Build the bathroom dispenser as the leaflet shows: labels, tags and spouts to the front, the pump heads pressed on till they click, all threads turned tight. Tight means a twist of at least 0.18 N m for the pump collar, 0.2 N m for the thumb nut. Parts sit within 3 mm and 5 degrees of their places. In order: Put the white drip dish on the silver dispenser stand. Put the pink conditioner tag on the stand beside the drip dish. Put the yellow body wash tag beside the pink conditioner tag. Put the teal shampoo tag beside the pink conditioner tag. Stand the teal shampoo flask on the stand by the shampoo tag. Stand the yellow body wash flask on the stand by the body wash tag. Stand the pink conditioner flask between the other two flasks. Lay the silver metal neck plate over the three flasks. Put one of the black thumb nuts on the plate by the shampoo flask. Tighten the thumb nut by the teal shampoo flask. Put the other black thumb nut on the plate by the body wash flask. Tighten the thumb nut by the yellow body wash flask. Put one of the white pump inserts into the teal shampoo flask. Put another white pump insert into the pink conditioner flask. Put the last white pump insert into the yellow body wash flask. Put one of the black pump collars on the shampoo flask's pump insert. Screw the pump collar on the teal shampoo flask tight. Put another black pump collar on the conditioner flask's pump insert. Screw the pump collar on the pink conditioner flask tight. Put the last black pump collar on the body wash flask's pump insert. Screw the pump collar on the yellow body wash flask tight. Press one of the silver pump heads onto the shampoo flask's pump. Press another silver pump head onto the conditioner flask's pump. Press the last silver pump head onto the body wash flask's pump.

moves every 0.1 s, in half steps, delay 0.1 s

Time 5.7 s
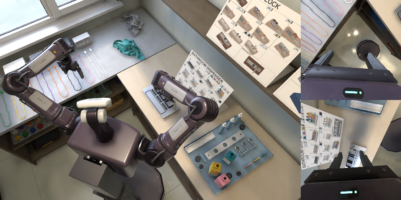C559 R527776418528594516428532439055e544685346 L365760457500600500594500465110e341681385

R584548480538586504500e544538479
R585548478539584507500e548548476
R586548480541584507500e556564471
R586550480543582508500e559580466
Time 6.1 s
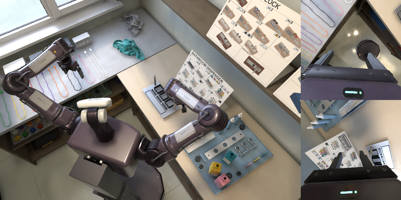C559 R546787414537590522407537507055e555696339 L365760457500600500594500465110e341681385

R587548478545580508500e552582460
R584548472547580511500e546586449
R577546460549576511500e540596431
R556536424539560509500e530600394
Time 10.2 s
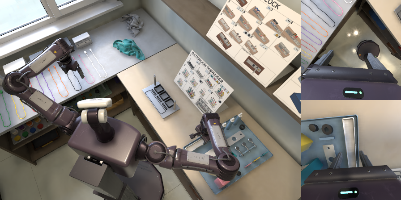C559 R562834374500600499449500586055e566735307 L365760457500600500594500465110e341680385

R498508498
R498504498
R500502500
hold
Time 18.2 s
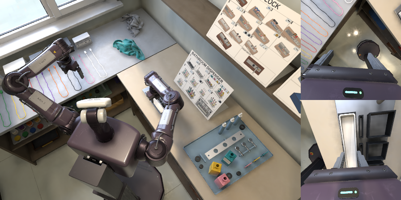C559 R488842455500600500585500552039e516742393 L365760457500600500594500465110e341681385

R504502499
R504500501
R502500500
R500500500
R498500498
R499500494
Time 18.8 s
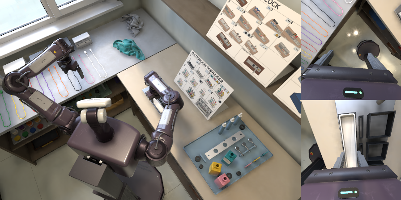C559 R488842456500600500585500552039e516742393 L365760457500600500594500465110e341681385

hold
R504498493
R506498493
R508498494
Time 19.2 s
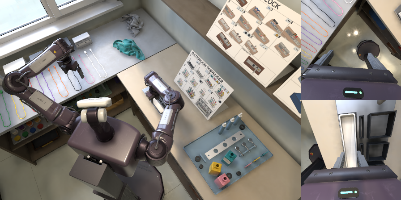C559 R488843455500600501585500552039e517742393 L365760457500600500594500465110e341681385

hold
R507500497
hold
hold
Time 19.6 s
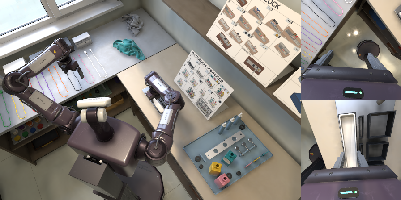C559 R488843455500600501585500552039e517742393 L365760457500600500594500465110e341681385

R503502497
hold
R503500495
hold
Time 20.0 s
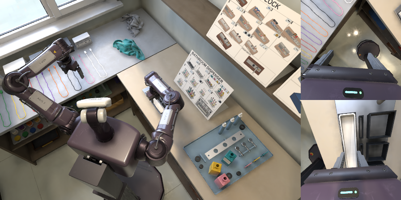C559 R488843455500600501585500552039e516742393 L365760457500600500594500465110e341681385

hold
R503502495
hold
hold
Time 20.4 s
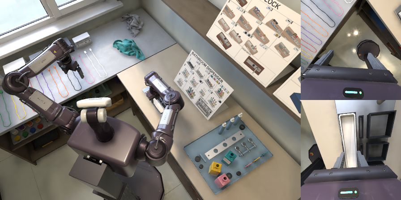C559 R488843455500600501585500552039e516742393 L365760457500600500594500465110e341680385

hold
R503502495498502500510
R503502495498502500507
hold
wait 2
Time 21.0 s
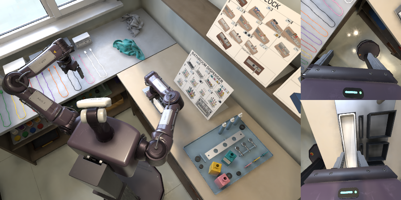C559 R488843455500600500585500552045e516743393 L365760457500600500594500465110e341681385

R500500498500500500500
hold
R499498496 L501498496
hold
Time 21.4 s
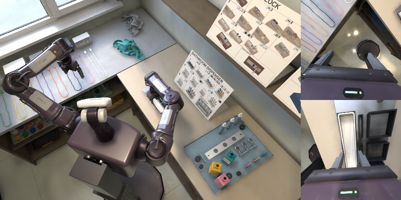C559 R488843455500600500585500552046e516743393 L365760457500600500594500465110e341681385

hold
hold
R500480498
R500458498
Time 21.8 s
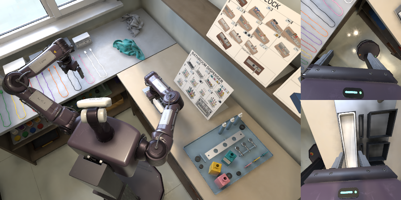C559 R488842455500600500585500552046e516742393 L365760457500600500594500465110e341681385

R503426497
R503400495e515440497
R513382489500496500500e516414491
R527384479500492500472e525406481
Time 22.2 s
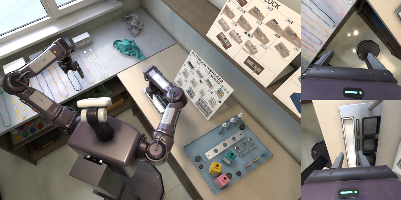C559 R489821455500600500585500553046e521728391 L365760457500600500594500465110e341680385

R558412462500484500500e549420464
R588446444500476500500
R605476433498472500500
R610496430498472500500
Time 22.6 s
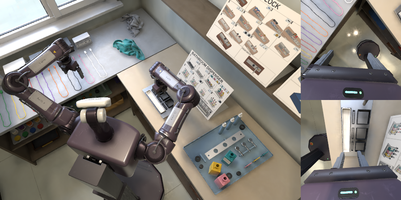C559 R506808444501600501575499566026e537715379 L365760457500600500594500465110e341680385

R610504430500470500500e573488430
R608506430500470500500e566490427
R606504430500470500500e555494428
R608504430498470500500
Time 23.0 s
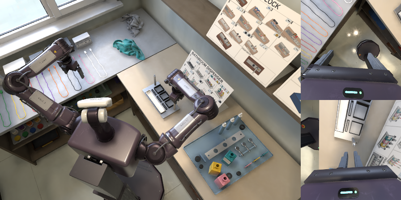C559 R530809428500600501557499582018e553713361 L365760457500600500594500465110e341681385

R608504430498470500500
R607508426500470500500
R605510423500470500500e539524417
R603510423500470498500
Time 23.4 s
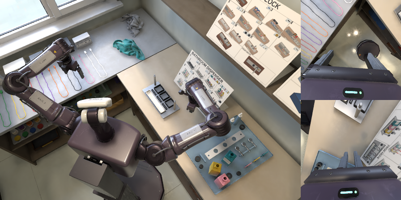C559 R554811412500600500537500593018e563716342 L365760457500600500594500465110e341681385

R600512420500468498500
R597514417498468500500
R595516417500470500500
R595518417500470498500e510544428
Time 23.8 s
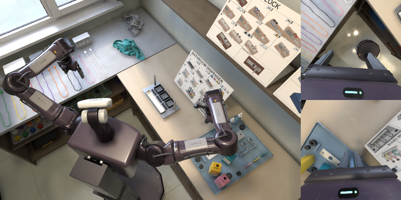C559 R576814393499600501514499599018e567722323 L365760457500600500594500465110e341681385

R592520412500470498500e505546433
R588522409498470500500e501540441
R586522409498470500500
R584524408500470498500
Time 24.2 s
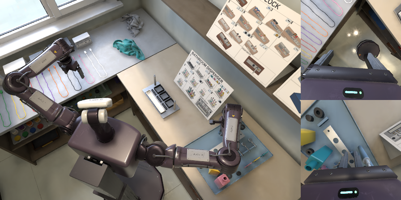C559 R596819373499600500491500600018e567731309 L365759457500600500594500465110e341680385

R582522408500470498500
R583522406500470498500
R584522408500470498500
R584522410498470498500
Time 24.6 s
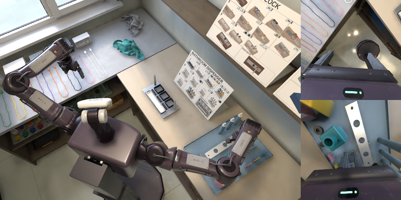C559 R615825352500600501468499595018e565735302 L365759457500600500594500465110e341681385

R577522415498470498500
R568520427500474498500
R548522449500482498500
R525528471500490500500e508510530
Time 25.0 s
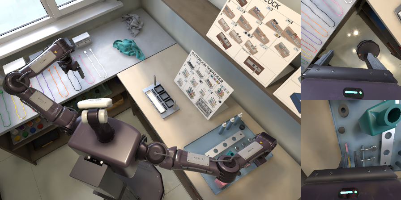C559 R630830336500600500451500587018e566735306 L366759457500600500594500465110e341680385

R509526488e505512522
R500518498e504508511
R496510501e503504507
R496504501500500498500
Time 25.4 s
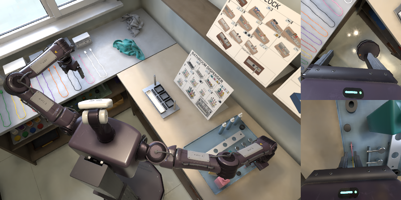C559 R631835335499600500450499586018e567737309 L365759457500600500594500465110e342681385

hold
hold
hold
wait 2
R496498499
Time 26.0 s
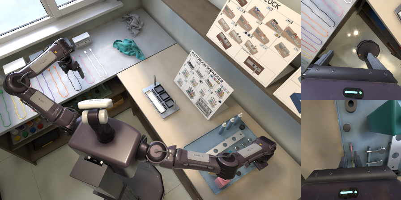C559 R631836335500600500450500586018e567737308 L365759457500600500594500465110e342681385

R494496501
hold
hold
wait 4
R496510499
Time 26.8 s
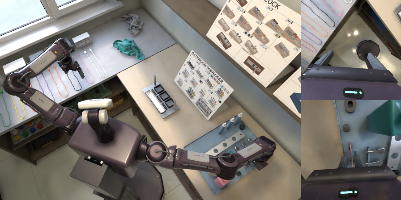C559 R630836335500600500450500587018e567737308 L365759457500600500594500465110e342681385

R494520499
R496524499
R498522500
R498518500
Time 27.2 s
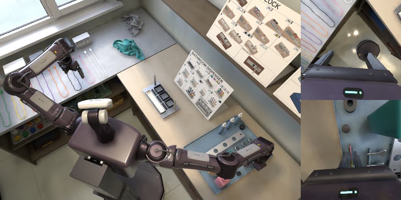C559 R630840335500600500450500587018e567738310 L365759457500600500594500465110e342681385

R497512497
R497506497
hold
R498498500
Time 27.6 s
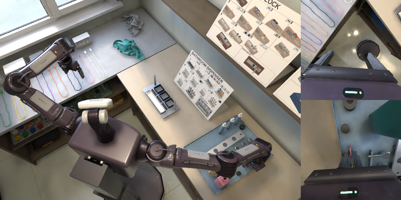C559 R630843335500600500450500587018e567739311 L365759457500600500594500465110e342681385

R498498500500500500482
hold
hold
hold
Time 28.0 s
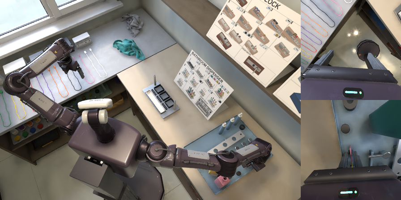C559 R630843335500600500450500587018e567739311 L365759457500600500594500465110e342681385

hold
hold
hold
hold
R498480500
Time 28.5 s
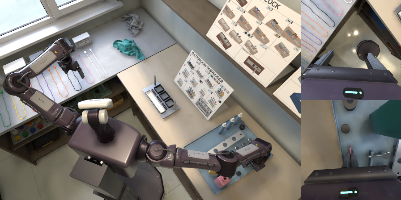C559 R630843335500600500450500587003e567739311 L365759457500600500594500465110e342681385

R496460501
R485434511500506500500
R469418528500512500500
R443434555500520500500
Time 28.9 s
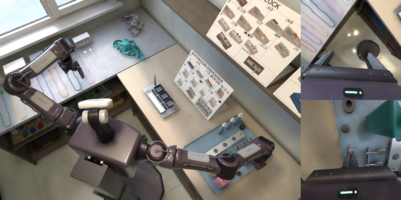C559 R628833337500600501453500588003e566737304 L366759457500600500594500465110e342681385

R421462579500528502500
R414482589500534502500
R413492593500534500500
R412494593500534500500
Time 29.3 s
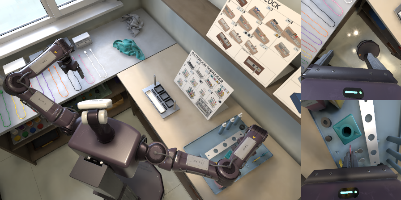C559 R612825355500600500473500596003e565736302 L365759457500600500594500465110e342681385

R410494592500534502500
R412494591500534502500
R412492591502534500500
R412494591502534500500e505486567
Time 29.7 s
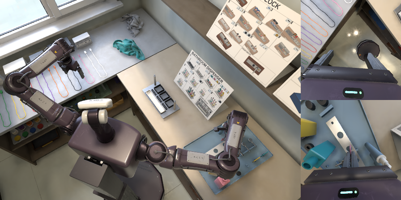C559 R593825376500600500499500600003e567735312 L365759457500600500594500465110e342681385

R412494593500534500500e505486579
R412494591500534500500e500490584
R412494591502536500500e492494588
R412492591502536502500e488492592
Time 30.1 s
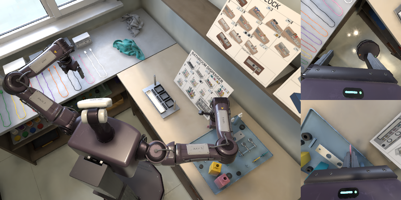C559 R574824398501600500525500597003e568732330 L365760457500600500594500465110e341680385

R414494589500534502500e477484601
R414494591500534500500e469476604
R414492591500534498500e461488602
R412492591500534500500e451490602
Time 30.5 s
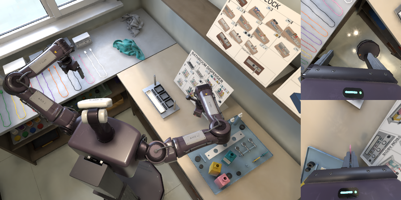C559 R555822419500600500550500587003e561729352 L365760457500600500594500465110e341680385

R412494589502534500500e441490599
R416492590502534500500e434498594
R414494589500534500500e424510592
R412498589500534500500e410516590
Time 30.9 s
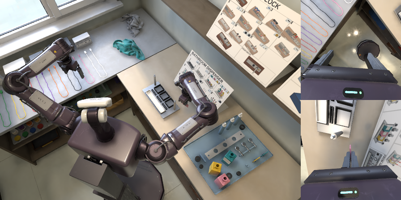C559 R536821440500600500571500570003e547728374 L365760457500600500594500465110e341680385

R408500582502530500500e400508582
R399508566502524500500e401512568
R391518545502516500500e408524553
R394528523502508500500e424530538
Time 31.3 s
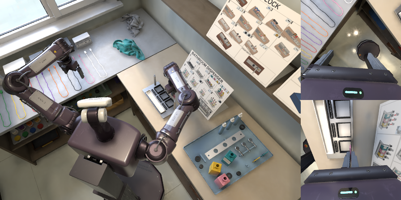C559 R514823458500600500584500554003e526731389 L365760458500600500594500465110e341681385

R408532508e437528525
R437536498
R466534496
R488528497
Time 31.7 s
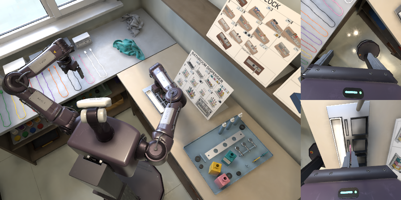C559 R496831460500600500585500552003e517737393 L365760457500600500594500465110e341681385

R498520498
R501510496
R503504497
hold
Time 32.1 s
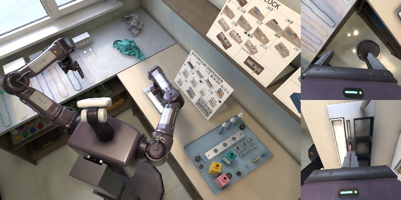C559 R495835460500600500585500552003e516739393 L365760457500600500594500465110e341681385

R501500496
hold
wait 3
R503498495
R504498493
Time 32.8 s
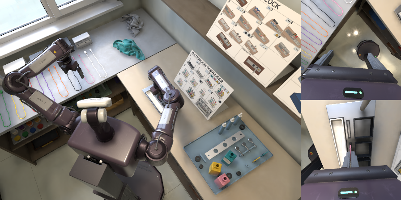C559 R495835460500600500585500552003e516739393 L365760457500600500594500465110e341681385

R503498495
hold
hold
hold
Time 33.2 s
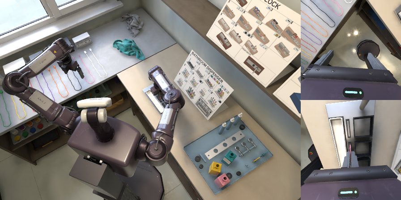C559 R496835460500600500585500552003e517739393 L365760457500600500594500465110e341681385

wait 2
R501508496
R501514496
R501516496
R501512496
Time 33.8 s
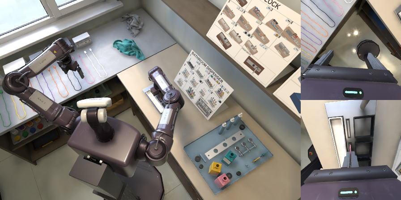C559 R496837460500600500585500552003e516741393 L365760457500600500594500465110e341681385

R501506496
R501504496
hold
hold
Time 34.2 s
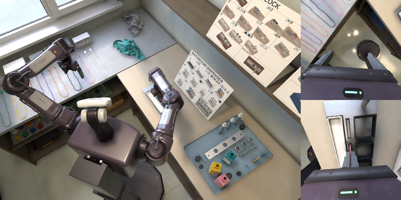C559 R495839460500600500585500552003e515741393 L365760457500600500594500465110e341681385

hold
R501502496
R503508497
R501508496
R501504496
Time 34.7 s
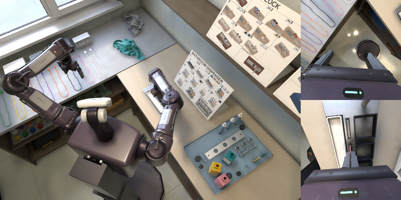C559 R496841460500600500585500552003e515742393 L365760457500600500594500465110e341681385

hold
hold
R501500496500500500511
hold
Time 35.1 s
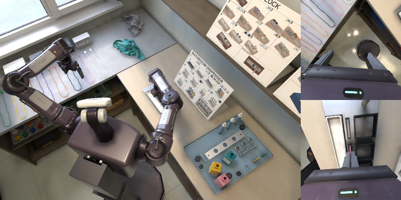C559 R496841460500600500585500552003e514743394 L365760457500600500594500465110e341681385

hold
hold
hold
hold
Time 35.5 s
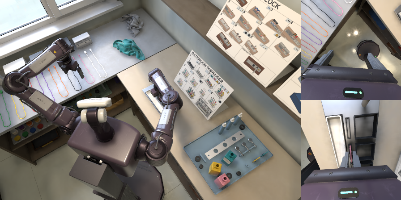C559 R495841460500600500585500552014e514743394 L365760457500600500594500465110e341681385

hold
hold
R503482497
R504464491500500500504
R509452459
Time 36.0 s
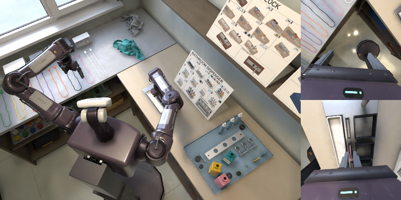C559 R496837460500600500585500552014e517740393 L365760458500600500594500465110e341681385

R521450423
R537456400502498500500
R551466391500492498500e600466436
R572478397501484496500e588466429
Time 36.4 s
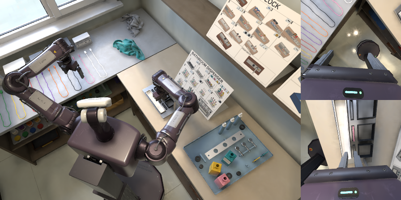C559 R503828440501600501584499554018e540732381 L365759457500600500594500465110e341680385

R590490411501476496500
R602496420501470494500
R610498428502468492500
R612500429500466492500e554484414
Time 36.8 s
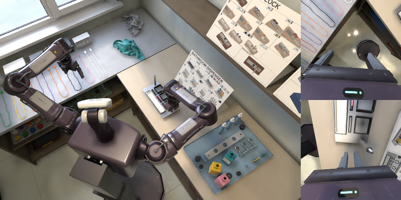C559 R525827422505600504570494571018e557728361 L365760457500600500594500465110e342681385

R610498430500466492500
R610498430500468492500
R610500430500468492500
R609498432502466492500
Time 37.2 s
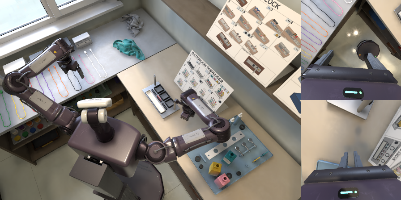C559 R549826406510599506549490587018e566727339 L365760457500600500594500465110e341681385

R609498432500466492500
R608498430498468489500
R609498432500468490500
R609498432498466489500
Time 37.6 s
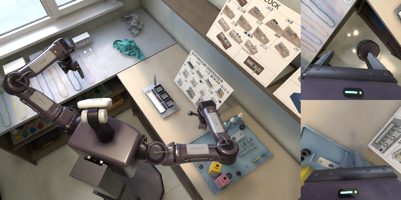C559 R574826391514599509525488596018e568731316 L365760457500600500594500465110e341681385

R608496432498466489500
R609496432498468489500
R609498432498468489500
R608498432497466487500
